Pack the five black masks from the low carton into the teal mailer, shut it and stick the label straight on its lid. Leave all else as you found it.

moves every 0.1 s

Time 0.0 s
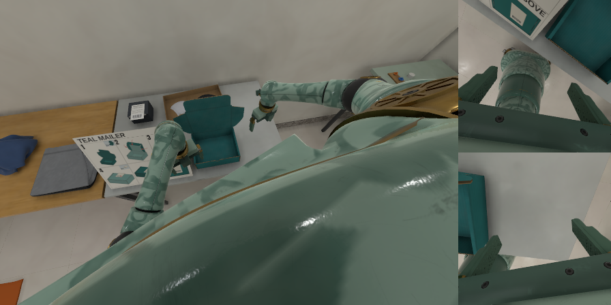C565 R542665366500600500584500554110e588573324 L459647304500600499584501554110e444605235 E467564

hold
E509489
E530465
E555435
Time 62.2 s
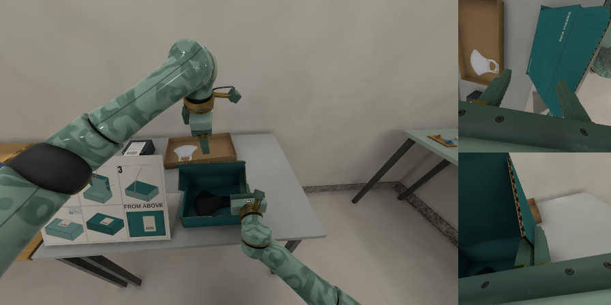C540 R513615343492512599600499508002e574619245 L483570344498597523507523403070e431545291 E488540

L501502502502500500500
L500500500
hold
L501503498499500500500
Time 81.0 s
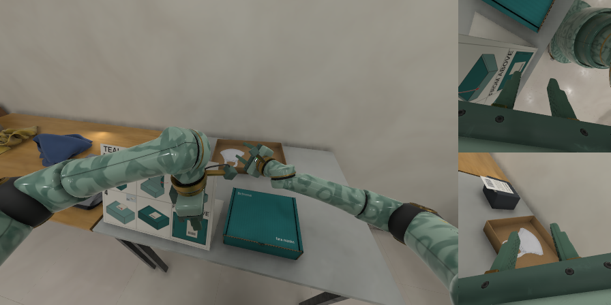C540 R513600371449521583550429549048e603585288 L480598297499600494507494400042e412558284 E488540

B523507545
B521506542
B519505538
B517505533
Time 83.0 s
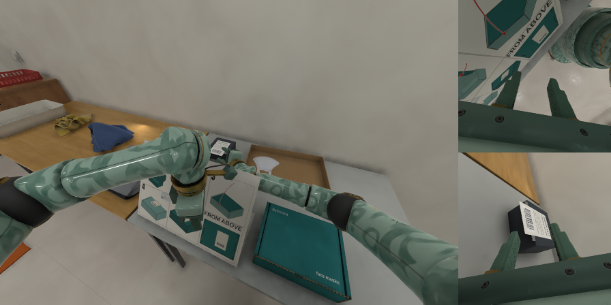C540 R492619386459528587519409538048e575590298 L480598297499600494507494400042e412558284 E488540

R489508506501501494500
R496502501500500498500
hold
hold
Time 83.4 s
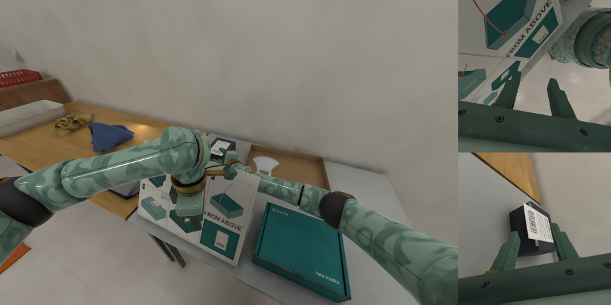C540 R490620387460529587516409537048e570590299 L480598297499600494507494400042e412558284 E488540

R500501504
R499503509
R497504512
R497504513
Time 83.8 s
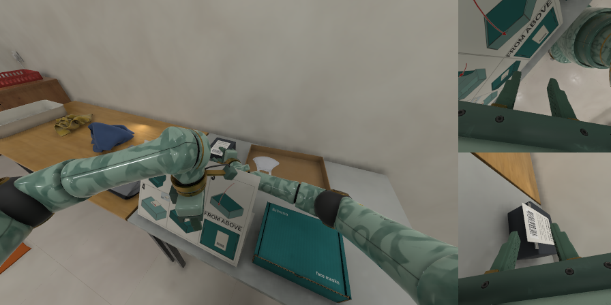C540 R489622390460529587516409537048e568590300 L480598297499600494507494400042e412558284 E488540

R496504513
R495503511
R495502509
R497502506
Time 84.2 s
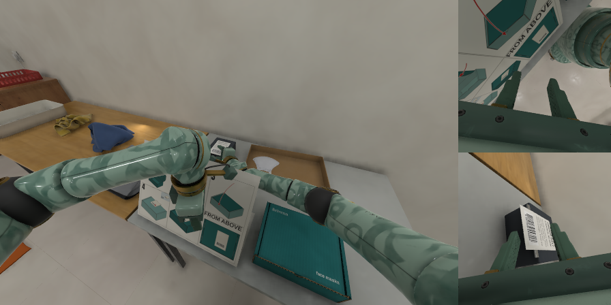C540 R487624396460529587516409537048e561589301 L480598297499600494507494400042e412558284 E488540

R499501503
hold
hold
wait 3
R499499500
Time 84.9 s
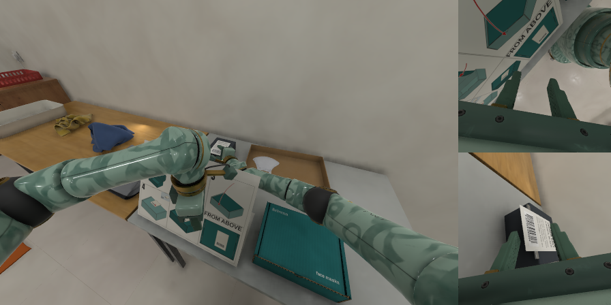C540 R487624397460529587516409537048e560588302 L480598297499600494507494400042e412558284 E488540

hold
hold
hold
R500499499500500500460
R500499499500500500460
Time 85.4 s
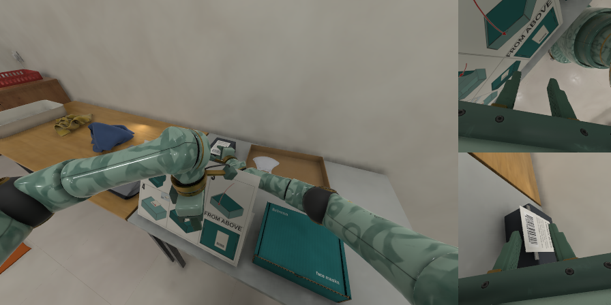C540 R486624397460529587516409538043e560588302 L480598297499600494507494400042e412558284 E488540

R500499499500500500460
R501499501500500500488
hold
hold
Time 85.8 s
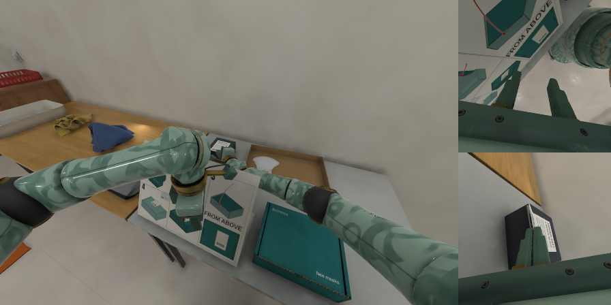C540 R487624397460529587516409538000e560588302 L480598297499600494507494400042e412558284 E488540

R500498500
R500495501
R501488502e504492506
R502479504e508488508
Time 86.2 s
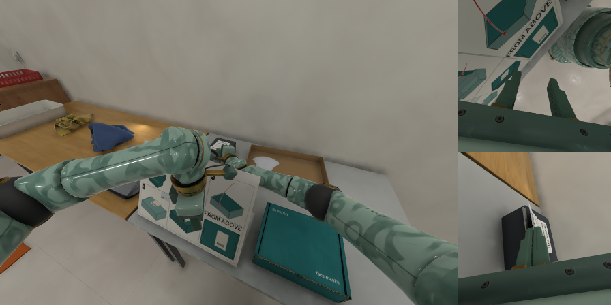C540 R487621397460529587516409538000e561587303 L480598297499600494507494400042e412558284 E488540

R503473507e508485509
R503469507e508483510
R503468500500499500500e514485508
R502473486500496502500e524490504
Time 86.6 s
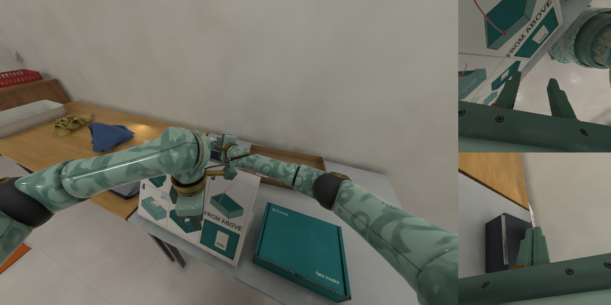C540 R488607398459529587516409538000e566580307 L480598297499600494507494400042e412558284 E488540

R500480476500493503500
R498485472501493503500
R497491477501495502500
hold
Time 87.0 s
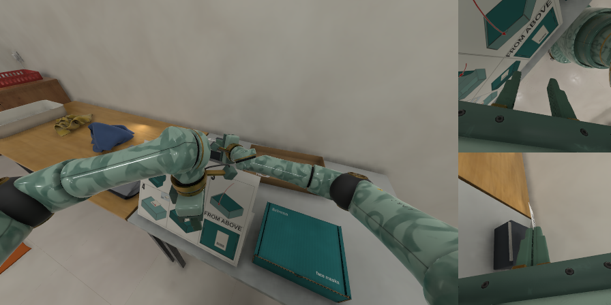C540 R487602388451527583516409539000e576579306 L480598297499600494507494400042e412558284 E488540

R499499498
hold
hold
B499500497
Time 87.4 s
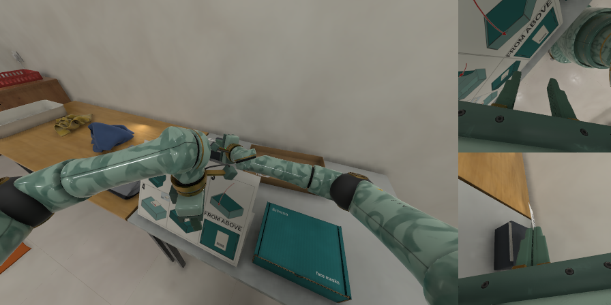C540 R487602388451527583516409539000e576580305 L480598297499600494507494400042e412558284 E488540

R500500499 B494498487
B487496473
B481495459
B476494447
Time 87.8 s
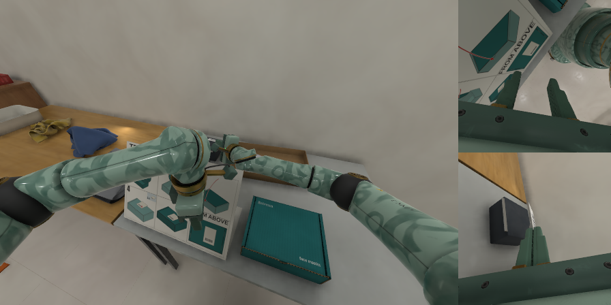C540 R487602388451527583516409539000e573580308 L480598297499600494507494400042e410558283 E488540

B472493438
B468492431
B467492428
B467492427
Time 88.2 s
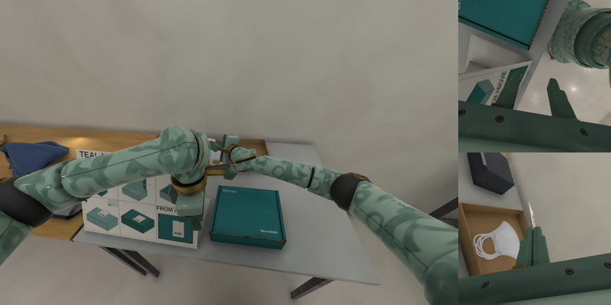C540 R487602388451527583516409539000e576580305 L480598297499600494507494400042e412558284 E488540

B468493431
B471493439
B476493447
B482495459
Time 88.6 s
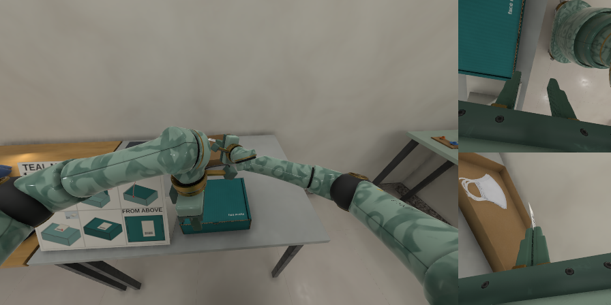C540 R487602388451526583516409538000e574580308 L480598297499600494507494400042e410558284 E488540

B487497472
B494498487
hold
hold
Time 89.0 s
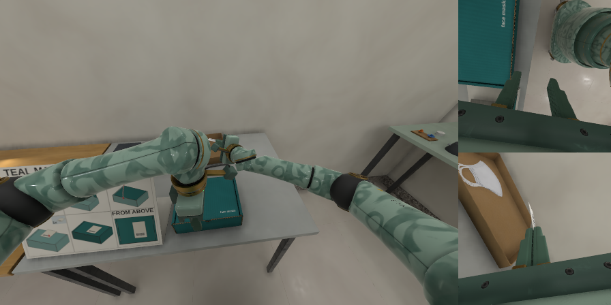C540 R487602388451527583516409539000e576580305 L480598297499600494507494400042e412558284 E488540

hold
hold
hold
hold
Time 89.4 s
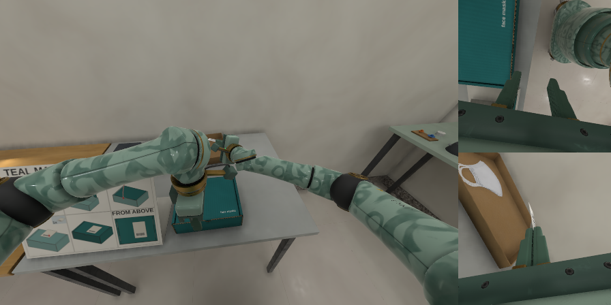C540 R487602388451527583516409539000e576580305 L480598297499600494507494400042e412558284 E488540

R498499487500497500500 L491499509500499500484
R497499472501494501500 L482498520501498501500
R496499459501491501500 L475500531501498501500
R494499449500488501500 L472503542501497500500e492509494
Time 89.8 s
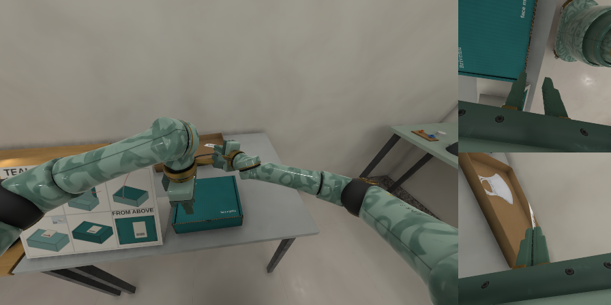C540 R486602375442525578513409539000e582581303 L472598308499600495510495401026e409558283 E488540

R494498444499486500500 L475507548502497500500e501514497
R495498444498487499500 L481511550e511515501
R495499443497487499500 L488512553503499500500
R495501444497487498500 L493511551504499500500
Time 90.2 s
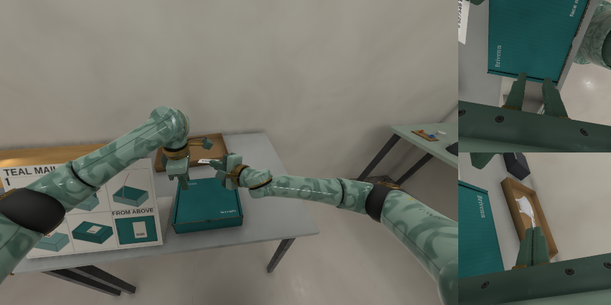C540 R484601350429529564504410544000e592581299 L464603330500600497513497401026e413564283 E488540

R496505446496489498500e514495495 L496509542504500500500
R497508450496491498500 L498506530
R497508461496493498500 L500503515
R498508472497495498500
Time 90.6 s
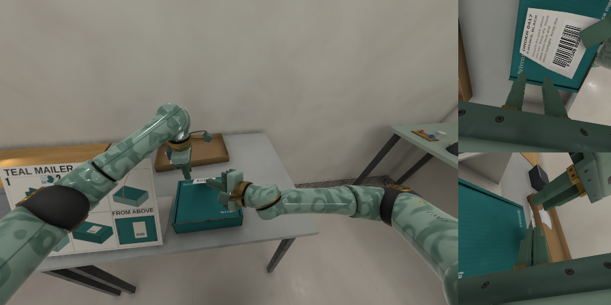C540 R482604331423534554495413549000e597580296 L463605341500600499512499401026e421566285 E488540

R499505485
R499501495499499499500
hold
hold
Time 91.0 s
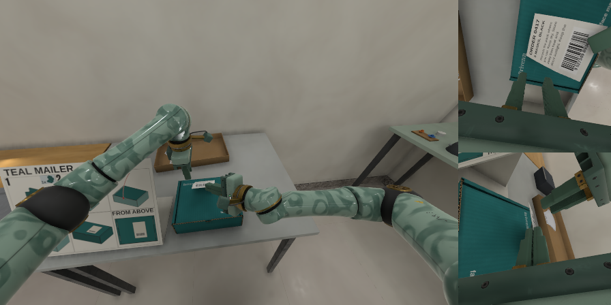C540 R482605329423536552494413550000e597580296 L463605341499600500512500401026e421566285 E488540

hold
hold
R501500499
hold
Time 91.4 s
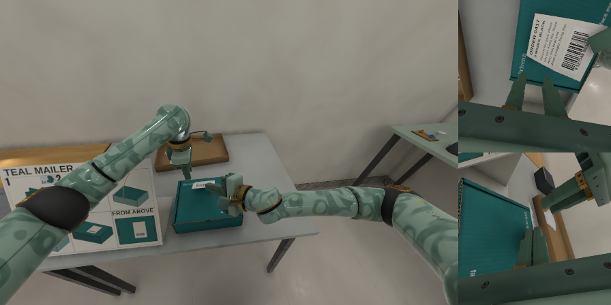C540 R482605329422536552494414550000e597580296 L463605341499600500512500401026e421566285 E488540

hold
hold
R501504500 L504504500500500500474
R503508499499500500500 L508510501
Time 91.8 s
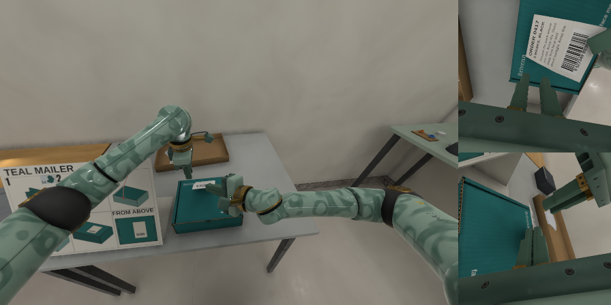C540 R483606329422536552494414550000e597581296 L464607341499600500512500401002e422566285 E488540

R504513498498500500500 L512515501
R504515496497500500500 L515517501
R503516492497500500500 L515518501
R502516489496500499500 L515518501e515513498
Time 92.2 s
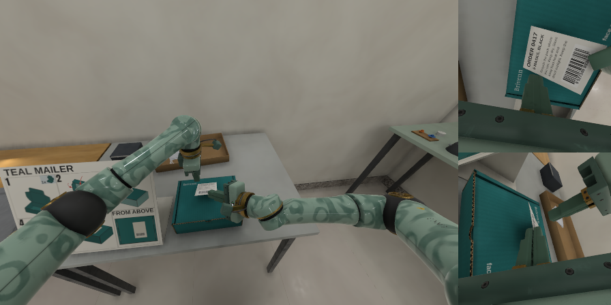C540 R484612327422538551494416553000e598583293 L470613342499600499512499401000e428570285 E488540

R501516490496500499500 L515519500e515513497
R500516492496500500500 L515519501
R500514495497500500500 L514518501
R501511497 L512517501
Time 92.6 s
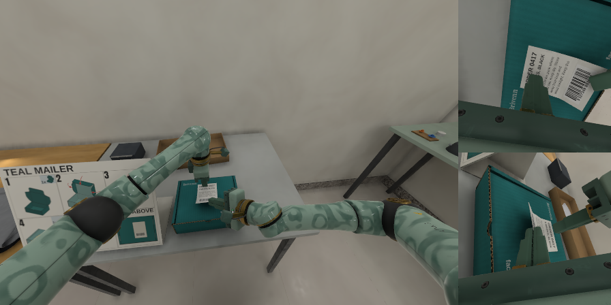C540 R484620324423541548493419558000e598586291 L477623343499600499512499401000e435574285 E488540

R500506498 L507514500
L503510500
L500506500
L499505499
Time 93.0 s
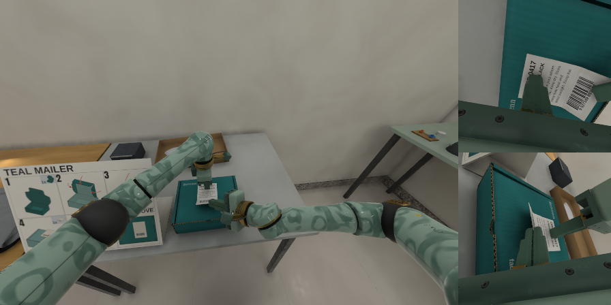C540 R484621324423541549493419558000e598587291 L478626343499600500512500401000e437576284 E488540

hold
hold
R500500499499499500510
R500499499499499500509
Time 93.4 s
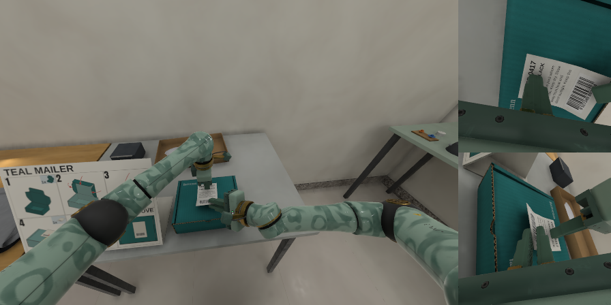C540 R484621323423542548493419558008e598587291 L478626343499600500512500401000e437576284 E488540

R500499500500500500500
hold
hold
hold
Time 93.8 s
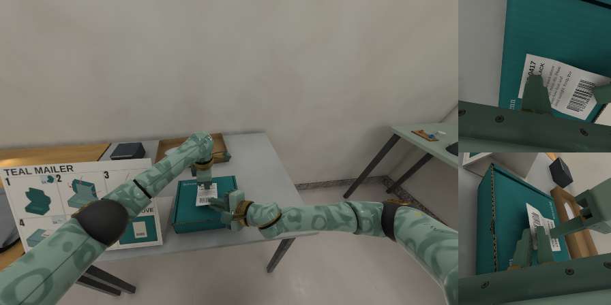C540 R484621323423542548493419558009e598586291 L478626343499600500512500401000e437576284 E488540

R502498498
R506496496
R510494494
R513492492
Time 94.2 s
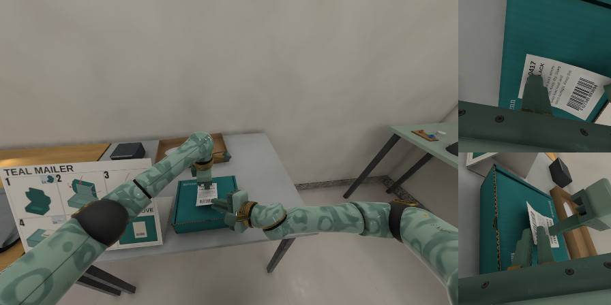C540 R487619322423542548493419558009e600585290 L478626343499600500512500401000e437576284 E488540

R518490493
R525488497
R530486500 L500499498
R534484503 L500493495
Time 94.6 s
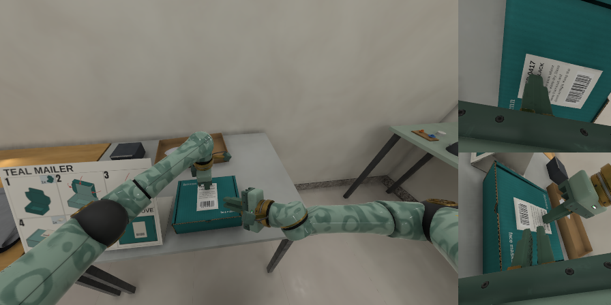C540 R499613320423542548493419559009e610579286 L478626342499600500512500401000e437576284 E488540

R536483505 L501491487
R537483505 L502494475
R534485505 L503501474
R527488504 L502506485
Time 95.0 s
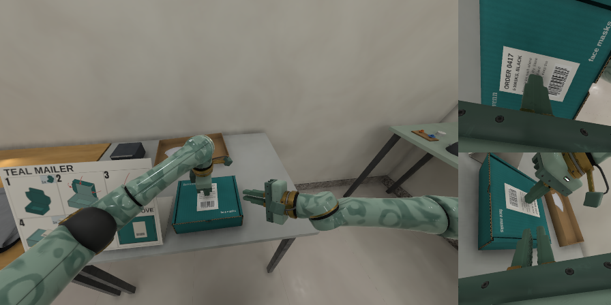C540 R514607323423542548493419558009e623566279 L479625334499600500512501401000e431579282 E488540

R517493503 L501508495
R507497501 L500507499
L500504499500500499500
hold
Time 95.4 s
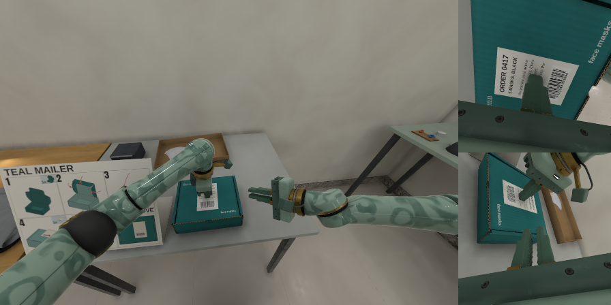C540 R517605323423542548493419558009e626562276 L479627333500600500512500401000e431580281 E488540

hold
hold
hold
R500499500500500500540 L500497496
R500499500500500500540 L501491491
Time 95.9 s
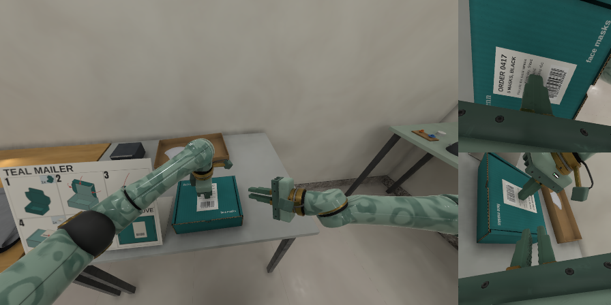C540 R517605323423542548493419558026e626562275 L479626332500600500512500401000e430580281 E488540

R500499500500500500540 L502492482
R500499499500500500519 L503498474
L502504480
L501507490
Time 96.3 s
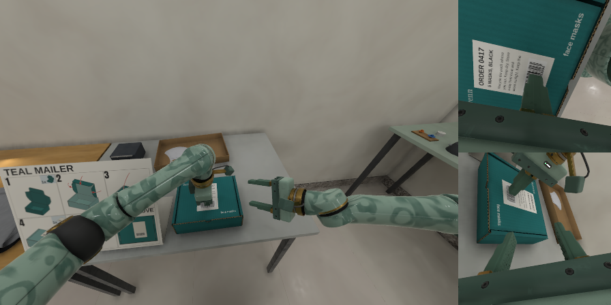C540 R517605323423542548493419558060e626562276 L480625325500600501512501401000e425582279 E488540

L500508497
L500506499
hold
hold
hold
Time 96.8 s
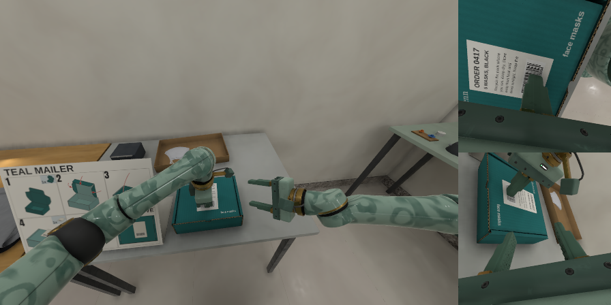C540 R517605323423542548493419558060e626562276 L480627324500600500512500401000e425583278 E488540

L500492499
L500479499
L499463499
L498452497e492469513
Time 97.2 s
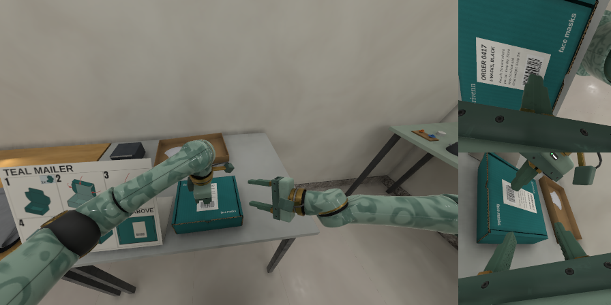C540 R517605323423542548493419558060e626562276 L480618323500600500512500401000e423577281 E488540

L496446496e490462514
L494445495e488457513
L495454496e491462509
L496465497e494470506
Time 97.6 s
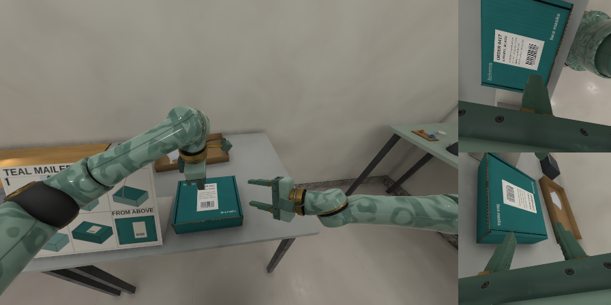C540 R517605323423542548493419558060e626562276 L478596322500600501512501401000e419561286 E488540

L498481498e497483503
Le500494501
hold
L500500499
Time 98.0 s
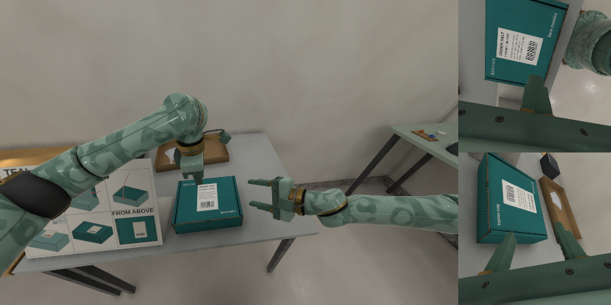C540 R517605323423542548493419558060e626562276 L478592322500600500512500401000e418557287 E488540

L500499499500500500540
L500499499500500500540
L500500500500500500540
L500500500500500500521
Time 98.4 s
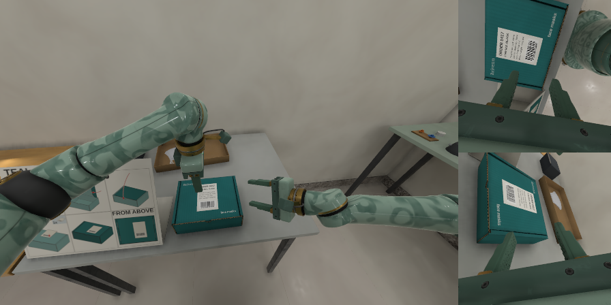C540 R517605323423542548493419558060e626562276 L477592322500600500512500401049e418557287 E488540

hold
hold
hold
hold
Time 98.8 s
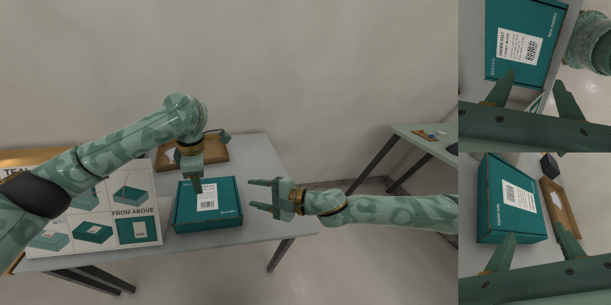C540 R517605323423542548493419558060e626562276 L478592322500600500512500401060e418557287 E488540

hold
hold
hold
hold
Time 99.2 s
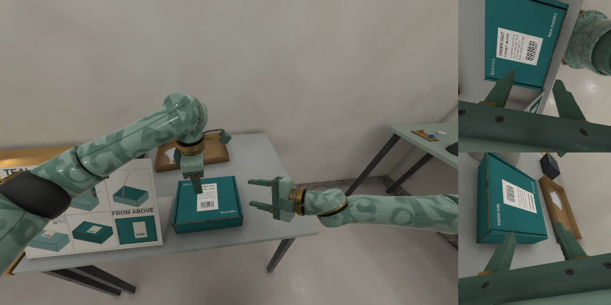C540 R517605323423542548493419558060e626562276 L478592322500600500512500401060e418557287 E488540

done
